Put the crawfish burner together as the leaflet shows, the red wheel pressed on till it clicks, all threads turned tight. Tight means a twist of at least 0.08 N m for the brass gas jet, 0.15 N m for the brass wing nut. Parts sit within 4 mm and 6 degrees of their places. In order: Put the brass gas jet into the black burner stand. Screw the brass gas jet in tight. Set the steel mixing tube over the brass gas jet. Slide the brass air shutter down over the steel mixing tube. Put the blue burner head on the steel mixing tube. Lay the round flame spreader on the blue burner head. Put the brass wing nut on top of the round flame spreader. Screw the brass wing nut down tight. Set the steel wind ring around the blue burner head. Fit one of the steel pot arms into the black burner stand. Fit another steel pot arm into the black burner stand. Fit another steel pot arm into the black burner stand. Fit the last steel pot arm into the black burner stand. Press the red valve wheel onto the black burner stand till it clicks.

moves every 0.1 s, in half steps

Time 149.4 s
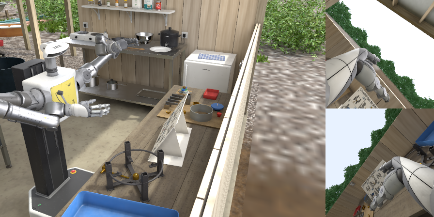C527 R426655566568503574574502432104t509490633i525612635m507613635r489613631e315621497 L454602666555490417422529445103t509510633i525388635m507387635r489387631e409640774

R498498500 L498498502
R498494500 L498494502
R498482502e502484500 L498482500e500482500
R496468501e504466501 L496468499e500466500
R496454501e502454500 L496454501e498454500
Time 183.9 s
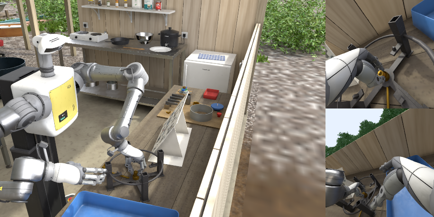C527 R438671454539550577589500455104t509490633i525612635m507613635r489613631e310657421 L476719507500600500400500508012t516464634i526434635m506436635r489455562e473618573

L500498502500600500500t501480493
L498498502500602500500t501480493r500498499
L498498502500602502500t501480493
L498498502498598502500t501481493i498511496e511474553
L498498502498584502500t501481493
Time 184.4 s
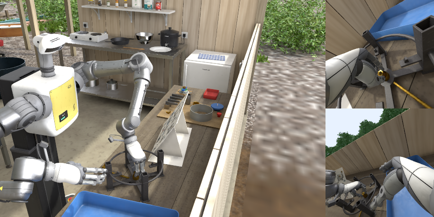C527 R438671454539550577589500455104t509490633i525612635m507613635r489613631e309657421 L476719507501600500446500584012t516463634i526434635m506436635r489453560e478609588

L498498502498564500500t501481493
L498496500498536500500t500481493
Lt500481493
L498496502500500502500t500481493
Lt500481493
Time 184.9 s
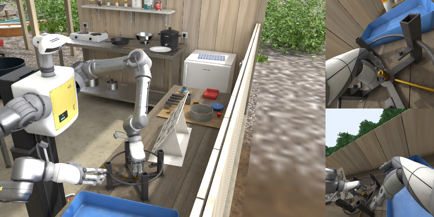C527 R438671454539550577589500455104t509490633i525612635m507613635r489613631e309657421 L476719507500600500466500594012t516464634i526434635m506436635r489453560e476604588

Lt500484495i498509497m501506498
Lt499487496i499508498m501504498
Lt499486496m500505498
Lt500493498i499504499m500503499
L496498501500498500500t500499500i499500500m499500500
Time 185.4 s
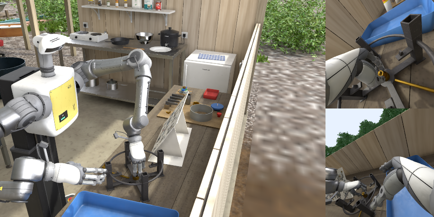C527 R438671454539550577589500455104t509490633i525612635m507613635r489613631e309657421 L476719507500600500466500594014t516465634i526434636m506435635r489453560e476604588

L496498501500496500500t500500499i499499500
L496498501500494500500m500499500
L495498503500482500500t500500499i500499500
L497498504500464500500i500498500m500498500
L497500504500440500500t499504500i500495499m500495499e510538500
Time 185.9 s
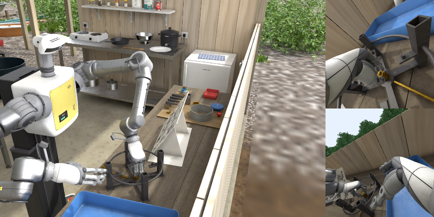C527 R438671454539550577589500455104t509490633i525612635m507613635r489613631e309657421 L476719507500600500448500585018t516466633i525431636m506433635r489453560e478607590

L498500502500416500500t499506500m500493499r500502505
L500498500500400498500t499505501i500497500m501494500r500503507
L500498502500394498500m501497501r500503507
L498498502500394498500r500501506e476530425
L498498502502394498500t500499500r500500504
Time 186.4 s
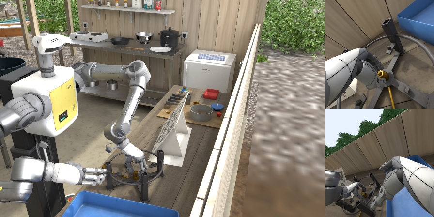C527 R438671454539550577589500455104t509490633i525612635m507613635r489613631e309657421 L476719507499600499401500511028t515472634i525428635m507427635r489457569e475616578

L500498502502394498500m500501500
L499500504502394498500
L499500504500396498500r500500501
L499500504500396500500
L498500502500396500500
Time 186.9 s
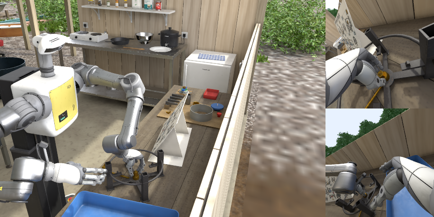C527 R438671454539550577589500455104t509490633i525612635m507613635r489613631e310656421 L476719507500600499434499425027t515471634i525428635m507428635r489456571e469628564

L498498502502396500500
L500498502502398500500
L499498504500398500500
L499500504500408500500
L499500504500424500500
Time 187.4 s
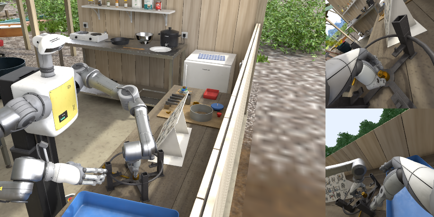C527 R438671454539550577589500455104t509490633i525612635m507613635r489613631e309656421 L476719507500600500519500402027t515471634i525428635m507428635r489456571e465643559

L499498504498450500500
L497498504498478500500
hold
L498498502500500500500
hold
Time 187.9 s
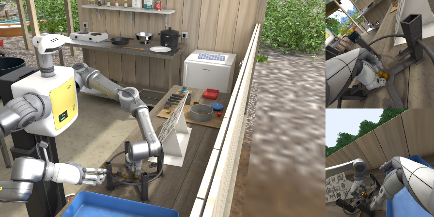C527 R438671454539550577589500455104t509490633i525612635m507613635r489613631e309657421 L476719507500600500534500406027t515471634i525428635m507428635r489456571e465646560

hold
L499498504500502500500t501496500i500503500m500504500
L497498504500504500500t501495500i500505500m500505500
L497498504m500505500
L497498504500504500500t501496500i500505500m500505500
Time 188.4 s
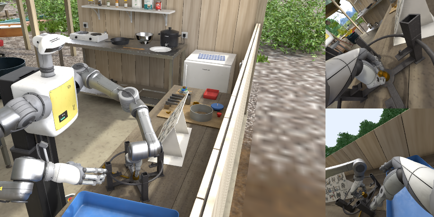C527 R438671454539550577589500455104t509490633i525612635m507613635r489613631e309656421 L476719507500600500533500405018t516467634i525432635m507433635r489456571e465645559

Lt501496500i500505500m500505500
L498498502500504500500t500501500i500505500m500503500
L500498502498506500500t501493498i500503499m500503498r500500499
L500500502498510498500t501485495i499506497m499507496r500500497
L500500502500526498500t502478492i498510496m499510495
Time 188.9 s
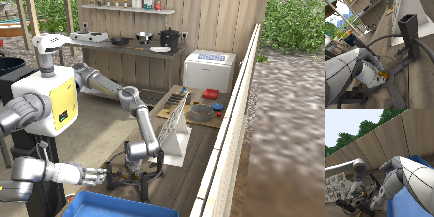C527 R438671454539550577589500455104t509490633i525612635m507613635r489613631e309657421 L476719507500600500525500403014t516465634i526434635m506435635r489456570e465645560

L498498502500548500500t502480493r500500497
L497496504500572500500t502480493m500510496r500500497e501458496
L497496504500592500500t501481494i498510497r500500497
L497498504500602500500t501481494r500500497
L497498504500602500500t501481494r500499497
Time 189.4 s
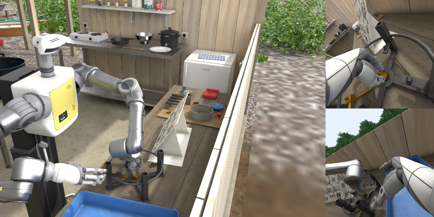C527 R438671454539550577589500455104t509490633i525612635m507613635r489613631e309657421 L476719507500600500451500413013t516464634i526435635m506435635r489456565e467634560

L499498504500602500500t501481493r500499497
L499498504500602500500t501480493r500499497
L497498504500602500500t501480493r500499497
L497498504500602500500t501480493
L499498504498600500500t501480493r500499499
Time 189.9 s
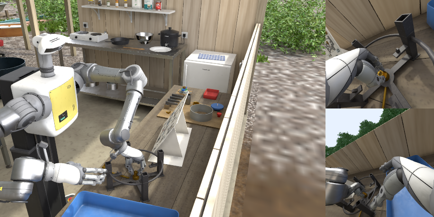C527 R438671454539550577589500455104t509490633i525612635m507613635r489613631e310657421 L476719507500600500401500489013t516464634i526435635m506435635r489455561e471619569

L499498504498600500500t501481493r500499499
L500498502500602500500t501481493i498510496
L500498502500602500500t501481493
L498498502498602502500t501481493
L500498502498598502500t501481494e508470546
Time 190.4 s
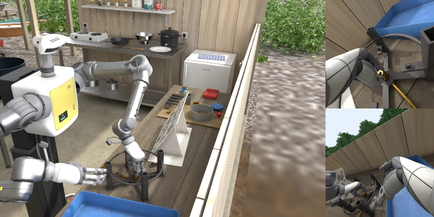C527 R438671454539550577589500455104t509490633i525612635m507613635r489613631e310657421 L476720507501600501433500574012t516464634i526435635m506435635r489454560e477611586

L498496502498584502500t501481494
L498496502498564502500t501481494
L498496500498534502500t500482493
Lt500482493
Lt500481493
